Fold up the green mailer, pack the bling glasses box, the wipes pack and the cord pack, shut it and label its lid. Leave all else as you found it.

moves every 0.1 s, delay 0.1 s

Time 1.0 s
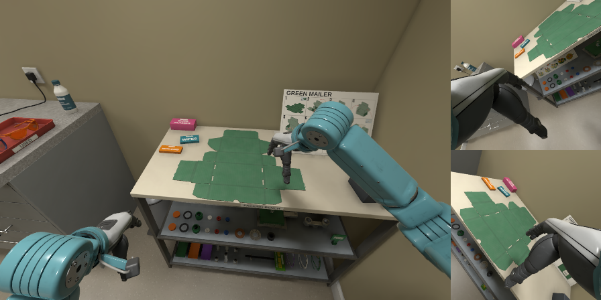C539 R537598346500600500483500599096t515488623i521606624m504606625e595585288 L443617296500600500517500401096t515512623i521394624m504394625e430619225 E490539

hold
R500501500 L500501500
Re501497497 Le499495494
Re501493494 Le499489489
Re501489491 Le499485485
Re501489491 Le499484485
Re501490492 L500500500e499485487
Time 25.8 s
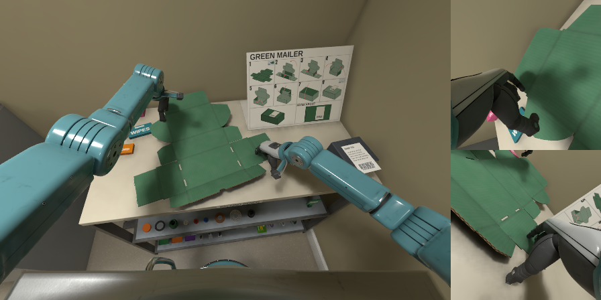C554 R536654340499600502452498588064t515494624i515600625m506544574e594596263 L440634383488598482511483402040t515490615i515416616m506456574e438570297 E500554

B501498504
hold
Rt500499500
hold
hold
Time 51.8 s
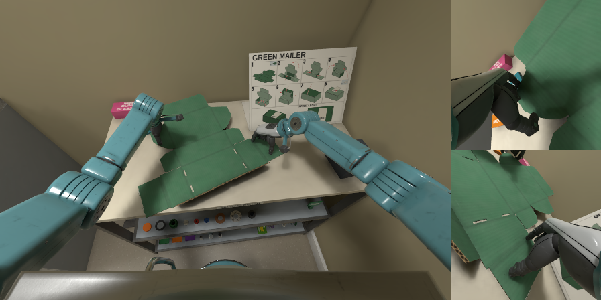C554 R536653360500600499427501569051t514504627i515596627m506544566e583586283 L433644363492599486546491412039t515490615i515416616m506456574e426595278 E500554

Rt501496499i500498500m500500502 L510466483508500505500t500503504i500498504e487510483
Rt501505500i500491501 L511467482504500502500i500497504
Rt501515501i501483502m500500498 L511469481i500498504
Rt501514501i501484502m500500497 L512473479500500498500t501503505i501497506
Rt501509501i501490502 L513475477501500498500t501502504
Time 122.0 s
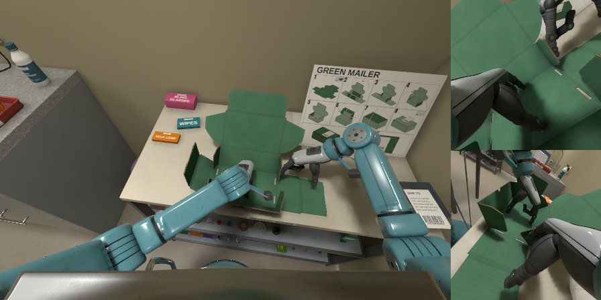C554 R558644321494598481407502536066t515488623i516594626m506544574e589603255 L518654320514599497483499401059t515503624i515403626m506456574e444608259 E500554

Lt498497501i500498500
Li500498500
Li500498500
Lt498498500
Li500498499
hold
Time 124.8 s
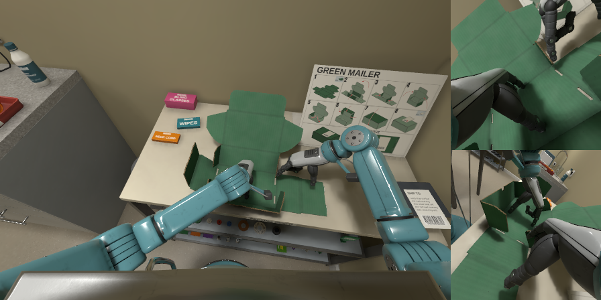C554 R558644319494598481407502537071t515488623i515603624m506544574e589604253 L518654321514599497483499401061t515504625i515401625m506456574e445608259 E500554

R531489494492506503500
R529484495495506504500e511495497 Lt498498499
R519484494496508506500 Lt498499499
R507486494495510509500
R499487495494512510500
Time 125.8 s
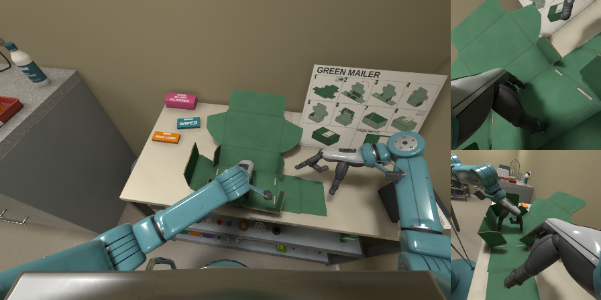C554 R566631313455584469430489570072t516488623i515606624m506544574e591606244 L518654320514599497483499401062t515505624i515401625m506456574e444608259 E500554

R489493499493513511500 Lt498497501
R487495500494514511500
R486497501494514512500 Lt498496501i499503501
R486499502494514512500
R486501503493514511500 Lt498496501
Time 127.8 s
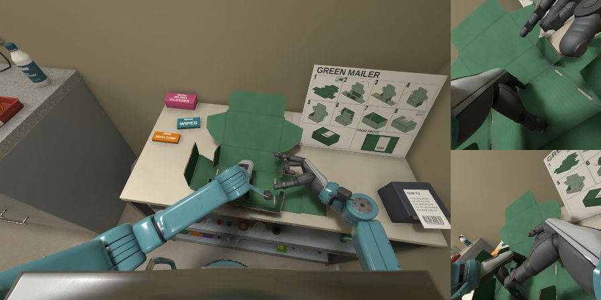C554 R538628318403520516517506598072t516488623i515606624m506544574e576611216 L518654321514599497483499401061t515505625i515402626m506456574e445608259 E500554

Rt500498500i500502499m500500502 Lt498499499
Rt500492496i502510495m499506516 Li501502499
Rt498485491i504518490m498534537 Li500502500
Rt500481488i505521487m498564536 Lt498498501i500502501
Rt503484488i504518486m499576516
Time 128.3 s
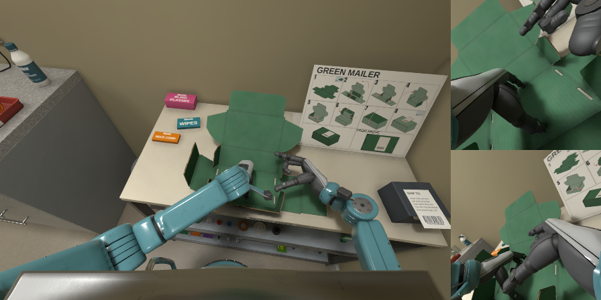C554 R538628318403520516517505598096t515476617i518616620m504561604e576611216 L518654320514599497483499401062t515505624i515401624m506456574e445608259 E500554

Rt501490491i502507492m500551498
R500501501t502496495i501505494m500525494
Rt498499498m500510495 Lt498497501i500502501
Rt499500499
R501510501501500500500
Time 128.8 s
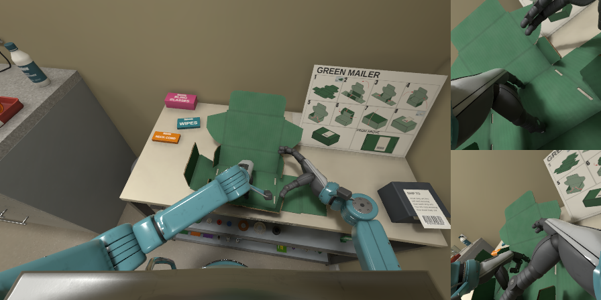C554 R538628319403520516517505598096t516464607i521630607m504628609e576611216 L518654321514599497483499401061t515505625i515401625m506456574e445608259 E500554

R502523502503500499500e501501505
R502524501501501499500e504500503
R501514497497501500500 Lt497498500
R499505492
R498501488
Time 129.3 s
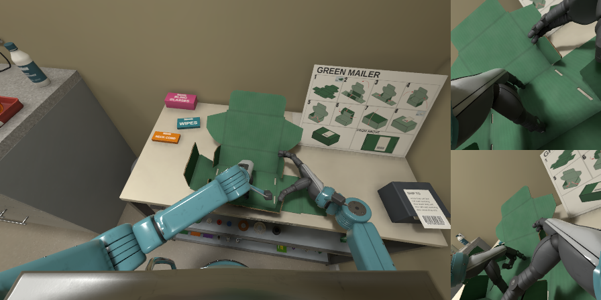C554 R539635318404521517518505598096t516464606i521630607m506631607e577611216 L518654320514599497483499401061t515505625i515401626m506456574e445608259 E500554

R498501487500500500500
R497502487501500500500m496498502 Lt497498500
R497503487502500500500
R497504487503500500500m495497502e499497488 Lt497499500
R498508491505500499500m494497502e500498494
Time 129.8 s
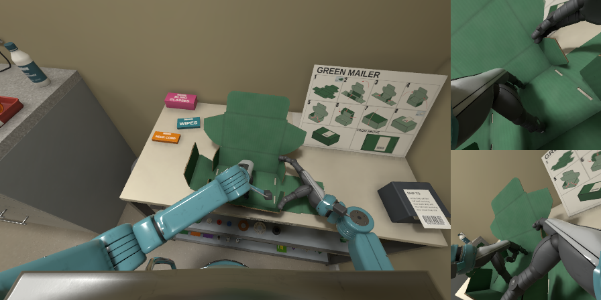C554 R538635312404521518518501598096t516464606i521630607m507632607e575610210 L518654321514599497483499401061t515505625i515401626m506456574e445608259 E500554

R499514496507499498500t500501501i500499501m495496502e498501501 Li499501500
R500513500506499499500m497498501e498502505
Rt498508506i500494504m497496502 Lt498499500i500502500
R502507501t496517511i500488507m497492504 L493505497t499494500i500507500
R502505501t496524514i499484508m496489505 L487495497t500489500i500512500
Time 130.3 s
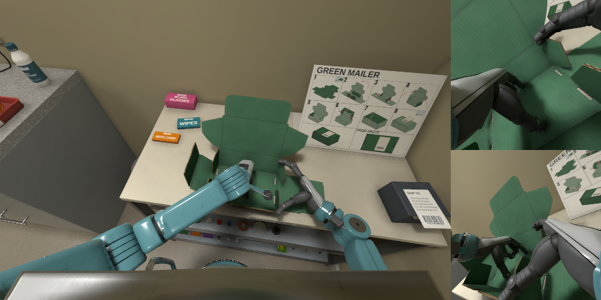C554 R538638310404521519517490598096t520465608i521626610m508630608e575610211 L518654321514599497483499401061t515504625i515401625m506456574e444608259 E500554

R502505502t496522512i499487506 L481487500t499490499i500513500
R501505502t494519509i500491504m496492504 L478481502t500499500i500502500e477499502
R501505502t493515506i500493502m496493503 L479479501t500486500i501515500m500500498
R501506501t493513504i500494502m496494503 L484475501500501500500t500497500i500503500m500500501
R501506501499500500500t493512504i500495502m496494503 L488471502t501492500i501509500m500500499
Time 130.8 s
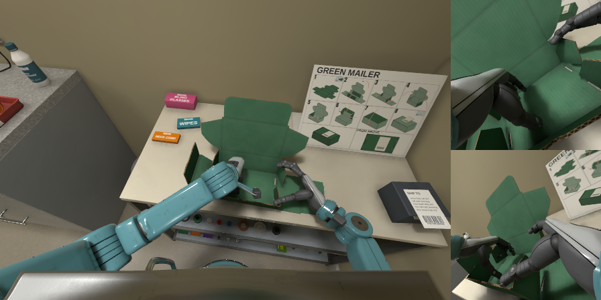C554 R539637311404521519517491598096t525489621i520608618m509620613e576610211 L508646320514599498483500401037t515489625i515419626m506456573e434608259 E500554

R502506501t493511503i500495503m496494504 L491470502500501500500t500503500i500501500m500500501
Rt493510501i500494503m496493505 L489472500501504500500t500496500i500505500
R500505500t494510500i500494503m495492505 L486475498502508499500t500498500i500504500
Rt494511500i500490504m495487507 L481478497503513498500t500497500
Rt494503500i500495504m495489506 L477481496503516497500t500496500i500502500
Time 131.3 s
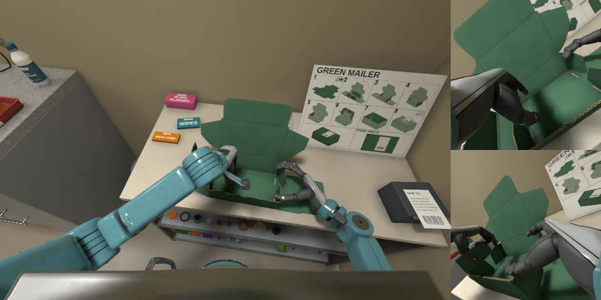C554 R540638312404521519517490598084t522507625i520599622m509613618e576610212 L502631319515599499474503403031t515486625i516424626m506456574e426606261 E500554

Rt494492500i500502502m495495504 L475483496504518496500t500495500
Rt494485499i500508500m495500502 L475484495504518496500t500495499i500506499
Rt494484498i501509498m495502501 L475484496505518496500t500498500i499500500
Rt494486497i501507498m495502500 L476484497505518497500t500499500
Rt494489497i500506498m495501500 L476484497504518497500i500497500
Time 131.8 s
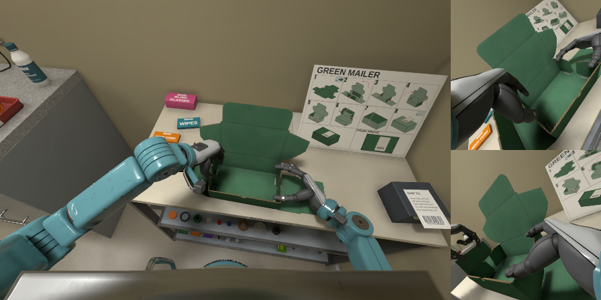C554 R540637312404521519517490598096t521496624i521604624m509610623e576610212 L489622317521598502445513417024t515481625i515427625m506456574e404598260 E500554

Rt494492497 L476484497504519496500i500499500
Rt494495498i500503498m495500500 L474487499504519496500
Rt493496498 L472490503504518496500
Ri500503499 L471494507504518497500
L471499510504518497500
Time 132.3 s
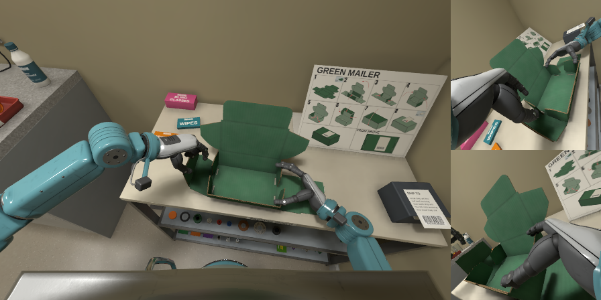C554 R540637312404521519517490598096t522485621i522608622m510613622e577610212 L475614317528596502422523441025t515481625i515425625m506456574e386584259 E500554

Rt494503501i500499501m495497501 L471502513504518496500
L471503514504519496500
Rt494502501 L473506514505519497500
Rt494500500i499500500m495498501 L475511514505519497500
Rt494499499i499501499 L482517513505519496500
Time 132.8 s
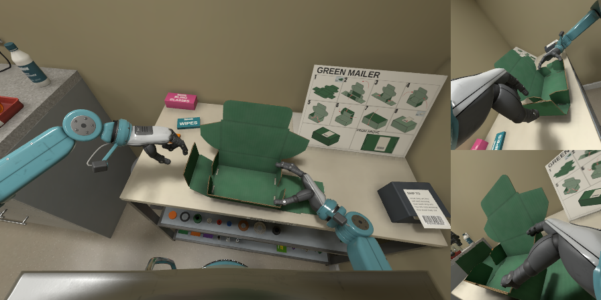C554 R540637312404521519517490598096t522486621i522608623m510613622e577610212 L460616323534594499410532472025t515481625i515425625m506456574e384580261 E500554

Rt494499499i499502499 L490524511505519496500
Rt494498499 L497528509505518497500
L501530508505518497500
Rt494500500 L503535507504515498500
Rt494500500 L503541506503511499500
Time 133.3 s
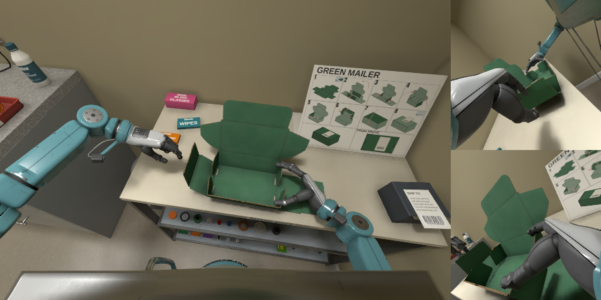C554 R540637312404521519517490598096t522484621i521610622m510613622e576610212 L457629328540591495409541506025t515481625i515425625m506456574e397586270 E500554

L502532504502506500500
Rm495498501
Rt494499500 L500503501
hold
hold
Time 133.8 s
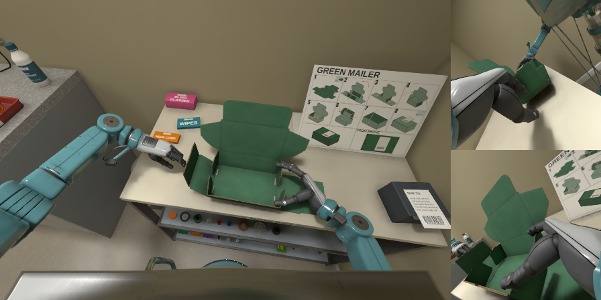C554 R540637312404521519517490598096t522482620i521610622m510614622e576610212 L458639329540591494410541514025t515481625i515425625m506456574e402588273 E500554

hold
L500501501
L500501502
hold
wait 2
L509502499500500499500
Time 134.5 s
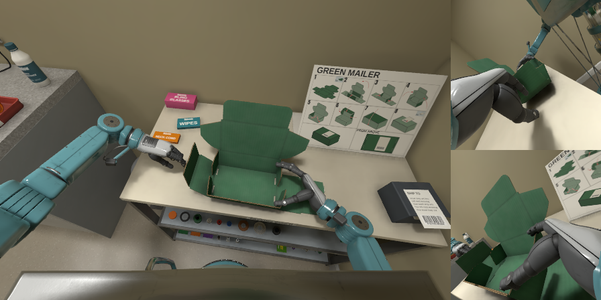C554 R540637312404521519517490598096t522482620i521610622m510614622e576610212 L457639329540591494410541514025t515481625i515425625m506456574e402588273 E500554

L517503497499500498500
L521498496499500495500
Ri500501499 L521491496499500492500
L523488496498500490500
L525490496498499490500
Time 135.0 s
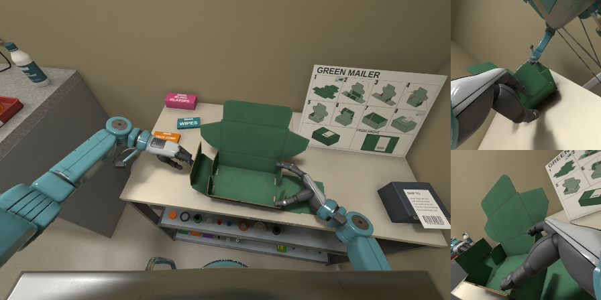C554 R540637312404521519517490598096t522482620i522610621m510614622e577610212 L468637327550586492415550513025t515481625i515426625m506456574e406591272 E500554

L527494496498500490500e510507499
Rt494507503i499495503m495493503 L528498495499500489500e513508500
R501506501t494516505i499490505m495490503 L529502495499500489500
R502506501499500500500t494530507i499480507m495483504 L528505495498500490500
R502506501t495534505i499477505m495483503 L521505497499500494500
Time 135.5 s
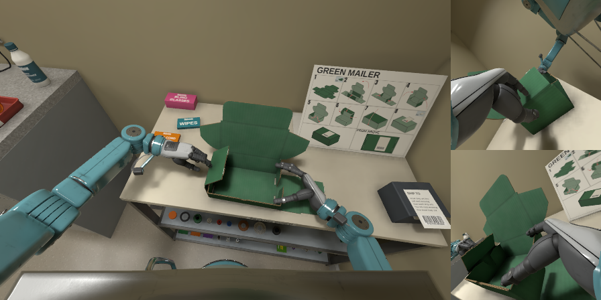C554 R540637312404521519517490598092t522496625i521600626m509606624e577610212 L483635324565575490426566511025t515481625i515426625m506456574e414596272 E500554

R501506501499500500500t495530501i499479502m495483501 L512504499500500497500
R500506501499500500500 L506503500i500499500
R499506501499501500500t497510496i500493498m496491499
R500506501499501500500t497505497i500496498m496494500 L501502500500500502500
R500506501500501500500t496499499i500500499m497497500 L501501500
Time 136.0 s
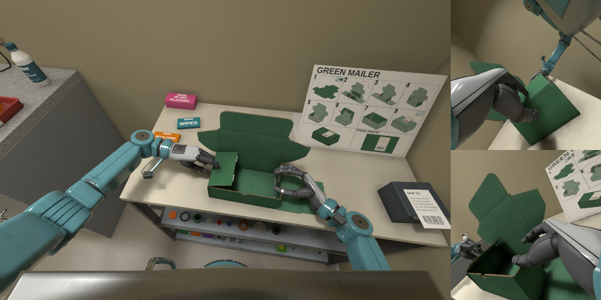C554 R540638313404521521518488598041t520527625i520577627m508589625e575610212 L487636324567574490427568511026t515481625i515425625m506456574e416597272 E500554

R500506501500501500500t496492500i500505499m497500500 L502501500
R500506501500501500500t495492500i501501499m497493500e502500500 L502501501500500501500
R500506501500501500500t494486499i501504499m497495500e505499500 L502502501
R500507500500501500500t494490499i501500499m497491500e503499500 L502501501500500501500i500501500
R499508499500502500500t492484499i500505499m496499500e498500500 L502501500500500501500
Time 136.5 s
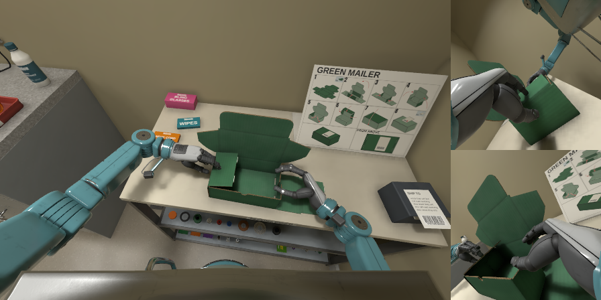C554 R541637314405520523520485597048t522519624i521581625m507583625e576610212 L487636324566575490426566511026t515481625i515425625m506456574e416597272 E500554

R499508499501502499500t490489499i500500499m496496500 L502501500500500501500
R498509499502501499500t488490499i500499500m497497500 L502501500500500501500
R499510499502501499500t489498500e495502501 L502501500500500501500
R499511499503502499500t491501500m498500500e496502501 L501501500500500502500
R499511499504502499500t493512499i500493500m499497500e495502501 L502502500500500503500t500501500
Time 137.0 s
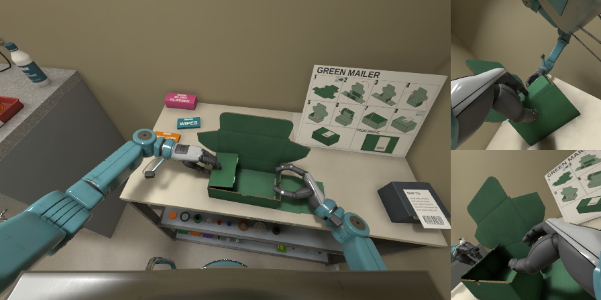C554 R541637314406520527523480595047t524518624i521580625m505580625e576610212 L488636323564576490425565511025t515481625i515425625m506456574e416597272 E500554

Rt494520496i500485498m499493499 L506503501501502508500
Rt493524494i499483497m499490498 L510504501502503514500t500498500i500501500
Rt492512497i499490498 L509505501503503518500t500498500i500502500
Rt492497501i500500501m498493499 L506506501503501519500t500496500i500501500
Rt493488504i500506502m498496500 L504506501504500518500t500496499i501504499
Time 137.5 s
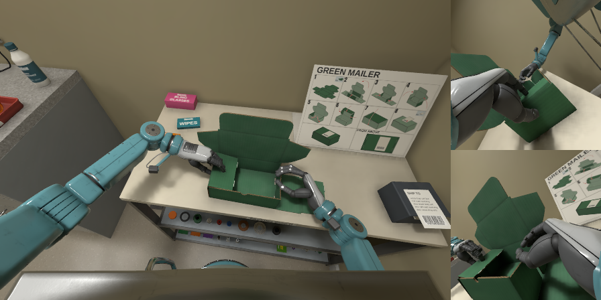C554 R541638314406520529524477594017t519539620i520564623m507576624e575611213 L491639323543590491412544516023t516479625i515426625m506456574e415594275 E500554

Rt496486504i501507502m497497501 L502507500504500518500t500494499i501507499m500500498
Rt497488503i500506501m497498501 L501506500503500518500t500494499m500500497
R499507498498500500500t497488502i500505500 L501506500503500517500e500488512
Rt496488501m497499499 L502505500503500517500t500496500i500505500m500500498
Rt495488501i500503500 L501505500503500517500
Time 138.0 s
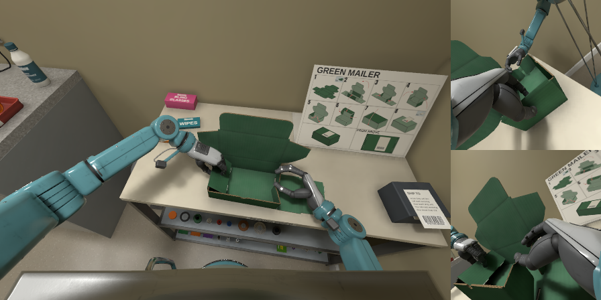C554 R540638315406519529524476594029t521531622i521573625m506577625e574611213 L490642324513599498402513518014t516473624i516431625m506456571e414588280 E500554

Rm498499500 L501505500503500516500t500497499i500504499
Rt494488502 L500505500503500515500t500496499i500505499
L499504501502500510500
Rt494488502i500501500 Lt500498500
L498503501
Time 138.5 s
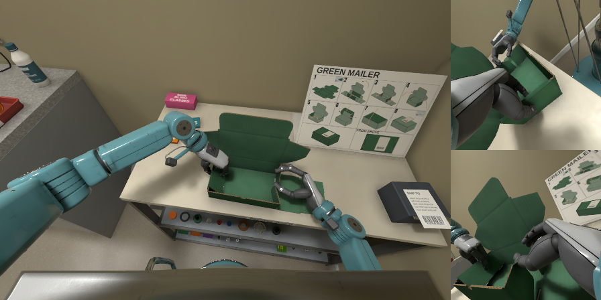C554 R540638315406519529525476594031t521530622i521575625m506577625e574611213 L490643324493600502402492518011t516470623i515433624m506457570e417585284 E500554

hold
Rt494488502
L498503501499500499500
L496503501498499493500
L495502502497498485500
L494502502497497481500
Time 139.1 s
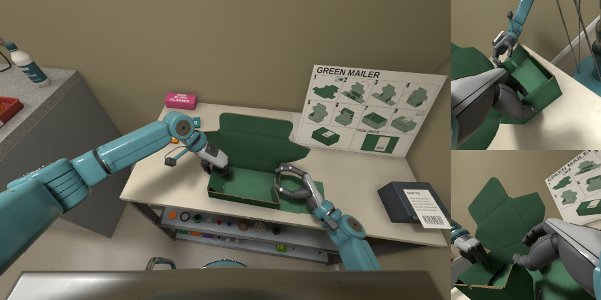C554 R540638315406519529525476594034t522528623i521576625m506578626e574611213 L490643324499600500402499517011t516470624i515433625m506456570e415587282 E500554

L493503502497497482500m500500499
L494508502498498488500t500495499i501507499
L495514501t500493499i501508499m500501498
L496517501500500502500t500493498m500501499
L497519501500500506500t501491498i501508498
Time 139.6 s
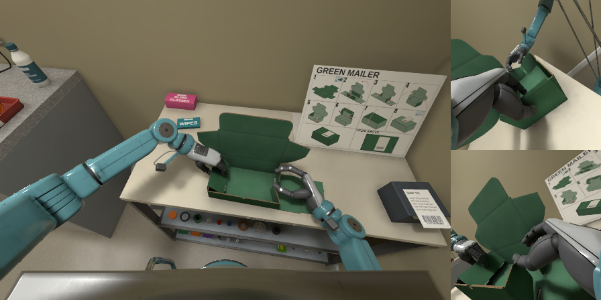C554 R540638315406519529525477594034t522528623i521576625m506578626e574611213 L490643324520598498403520515013t515472624i516435625m506454567e413590279 E500554

L497519501499499508500i501507498m500502500
L497519500499499509500t501489497i501508498
L497520500499500509500t501488497i501508498m500503501
L497520500499500509500t501487497i501508498m500502501
L497521500499499509500t501485496i501508498
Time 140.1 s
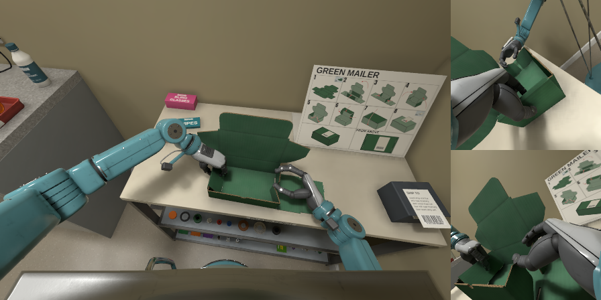C554 R540638315406519529525477594034t522528623i521576625m506578626e574611214 L491645324505600501401505515012t515473624i517439623m506454562e416588282 E500554

L497521500499499507500m500501502
L497520500
L497518500
L495510500497500500500m500500504
L492502500
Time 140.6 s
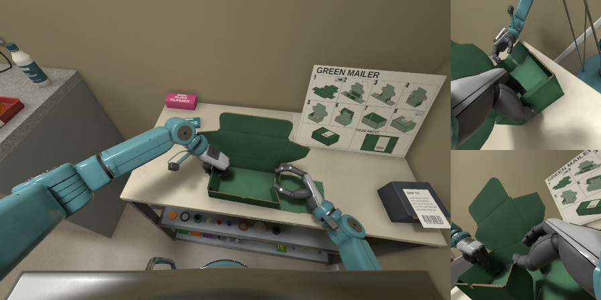C554 R540638315406519529525476594034t522528623i521576625m506578626e574611214 L491646325496600503401495514010t515474624i517444622m507455559e418588283 E500554

L492500500
L493501500498500498500t502484496i501508498m500501502
L495506501i501510497
L496512501i501511496
L496516501
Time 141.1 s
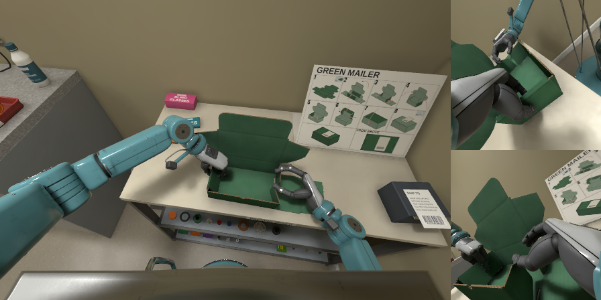C554 R540638315406519529524477594035t523527623i521576625m506578626e574611213 L490646324496600501401495515009t515472624i516442624m507453561e417587283 E500554

L496519501t501483496i501507498
Li501506498
hold
L494517501
hold
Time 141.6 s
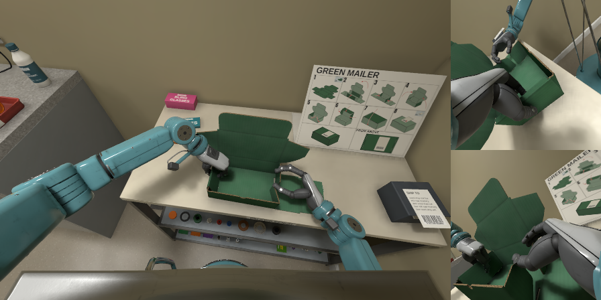C554 R540638315406519529525476594034t522528623i521576625m506578626e574611214 L491647324495600503401495515009t515474625i517445622m507454559e418588283 E500554

L494516501497499497500t502478493i501507497
L492511501497499492500t503470489i503514494
L490505502496500487500t503468489i503515494
L488500502495500485500i502515493
L488497502495499484500
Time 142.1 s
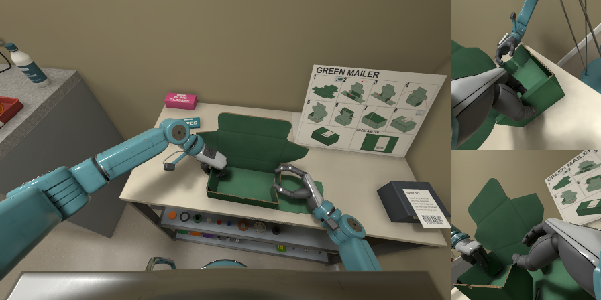C554 R540638315406519529524477594034t523527623i521576625m506577625e573611213 L490645324506600500401506516010t515475625i518448622m507453562e415589280 E500554

R499508499500500499500m499499500 L492498502497499488500t504467488
R500509500501500499500i500499501m499498500e501501503 L496499502498499493500i502511495
R499509500502500499500t492492502e502500503 Li502510495
R499509501502500498500t491493501i500498500m497497500e501500503
R499509501502500498500t491497501i500498500m497499500e497501504
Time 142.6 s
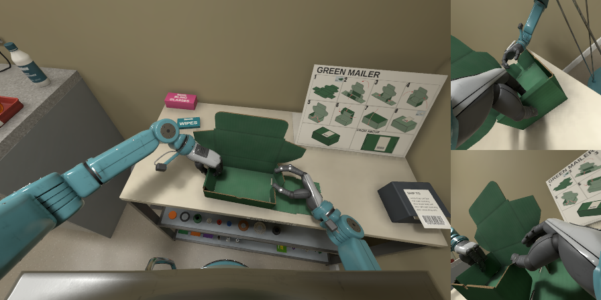C554 R540638315406518530524472593034t525526624i521575626m507576625e574611214 L488645324514599499402514515011t514476625i517449621m507452563e413590278 E500554

R499509501502501498500t491503500i500495499m498497499e495502503 L499500501m500502500
Ri500495499m498497499
Rt491499500 Lt504465487
Rt492494501i500499500
Rt493492501i500501500
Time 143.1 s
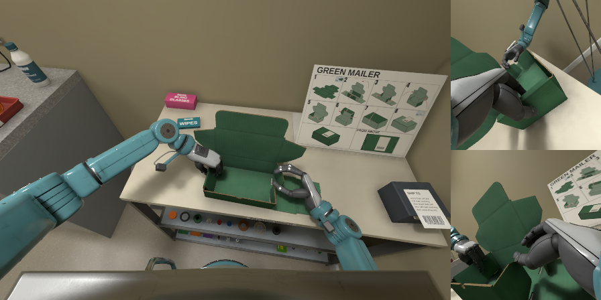C554 R540639316407518531525469592025t522532622i521570625m506575625e573611215 L488644324515599498402515515011t514476625i517449621m507452564e413590278 E500554

Rt493491501i500502500m498498500
hold
Rt493490502 Lt503466488
Ri500501500 L499501501t503468489i502509496
L500506501499500498500t503471490i501506497e501500500
Rt493490502i500501501 L500511501499500500500t503473491i501504498
L501513501499500503500t502474492i500502499
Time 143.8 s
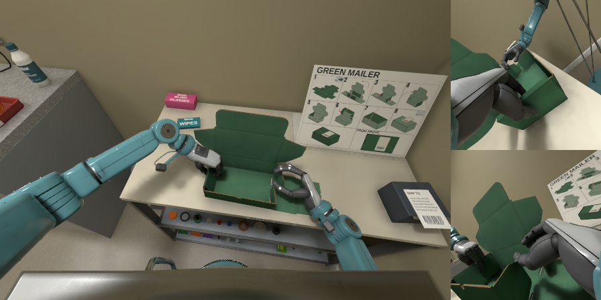C554 R540639316407518532525469592027t522532622i521572625m506575625e573612215 L489645324514599499402514515011t514477625i518450621m507452563e413589279 E500554

L501514500499499506500t502475493m500503500
L502515500499499507500t502476493
L502516500499500507500t502477494i500501500
L503517500499500506500
R500508499498499500500 L503517499499500505500i500501500
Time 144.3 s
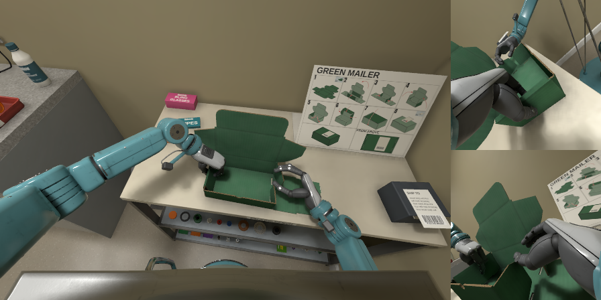C554 R540639316407518532525469592027t522532622i521572626m506575625e573612215 L489647325498600502401498515010t515476625i517449622m507454561e416588282 E500554

L503514499t502478494i500501499
L504508498t502479495
L502499498
L500491499i500501500
L500490500t502480495
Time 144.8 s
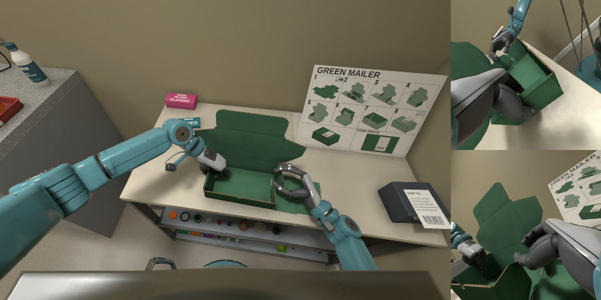C554 R540638316407518531525469592028t522531623i521572626m506575625e573611215 L489648324495600501401495515010t514475625i517447622m507453563e417587282 E500554

L500492501i501503499
L499501501
L499508501m500502499
L500511501
L502509500
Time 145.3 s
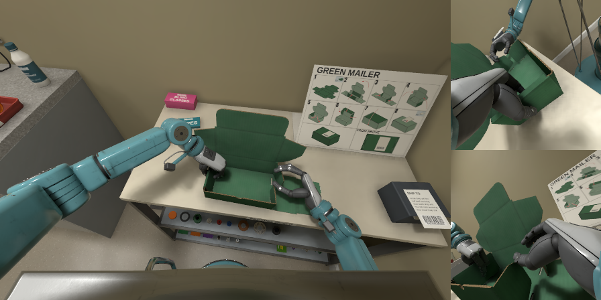C554 R540638316407518531525469592028t522531623i521572626m506575625e573612215 L489649324496600501401496515009t514474625i518448622m507453563e417588282 E500554

L502508500t503481495
Lm500502500
hold
hold
L497498500498500494500t503473491i501506497
L494492501497500490500t503471490i501509496
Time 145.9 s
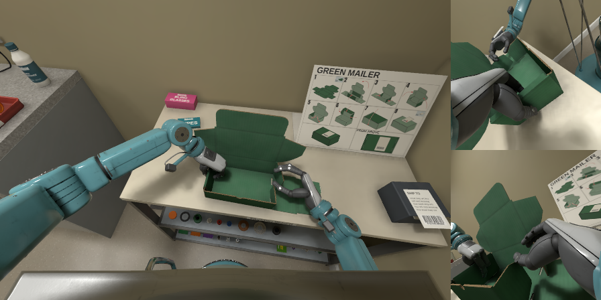C554 R540639316407518531525469592028t522531623i521572626m506575625e573612215 L489649324496600502401496515009t515474625i518449621m507453563e416588282 E500554

L495496502498500494500t503471490
L498504502500499500500t504471490i501506497m500502500
L502508501500499503500
L503506500500500503500
L502497500
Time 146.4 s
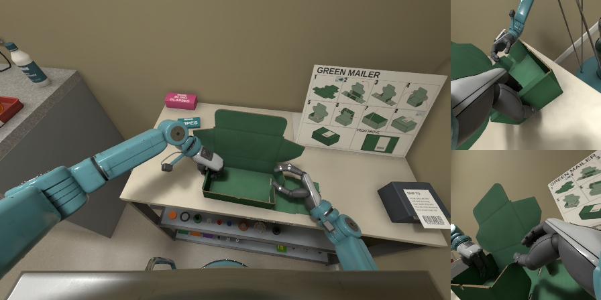C554 R540639316407518531525469592028t522531623i521572626m506576625e573612215 L487649325497600501401496515005t515472624i518453619m507452564e417588282 E500554

L499488500m500502500
L498487500
L497493501
L498501502m500502500
L499507502
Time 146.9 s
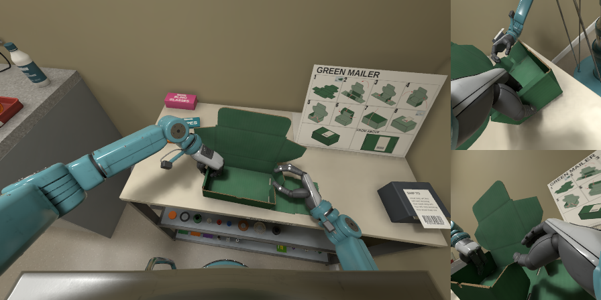C554 R540639316407518531525469592028t522531623i521572626m506575625e573611215 L487646324495600501401495515005t515471624i518452620m506451565e415587282 E500554

L500511501
L502511500
R500508498 L503508500
Lm500502500
hold
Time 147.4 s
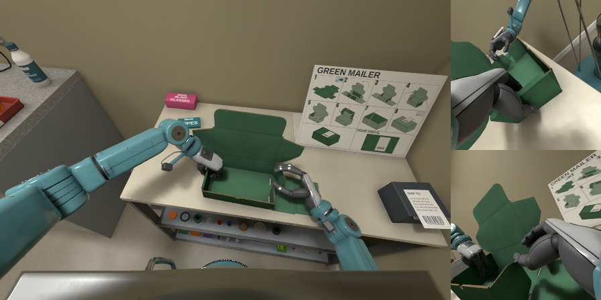C554 R540639316407518531524469592028t522531623i521572626m506576625e573612215 L486649325496600501401496515004t515470624i518452620m506452565e416588282 E500554

hold
L499495498t501487496i500502499m500501500e493497501
L495487497t500499500i500500501m500500501
L495486499t500501500i500499500m500500499
L496490501t500501500m500501499
L497494501t500500499i500499499m500501499
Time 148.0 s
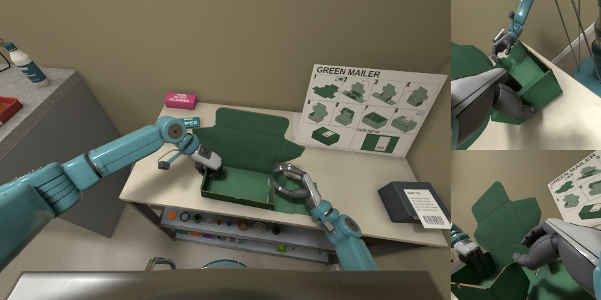C554 R540638316407518531524469592029t523530623i521572626m506576625e573611215 L485645324496600501401496515009t515474625i518450621m506450566e413586282 E500554

L498494501500499498500t501501499i500497500
L497488501499499493500t501506499i499485503m500503502
L494482500498500488500t501507499i498476504m500505505
L492478500497500484500i498479504
L491478501497500482500t500502500i498489502m500505506
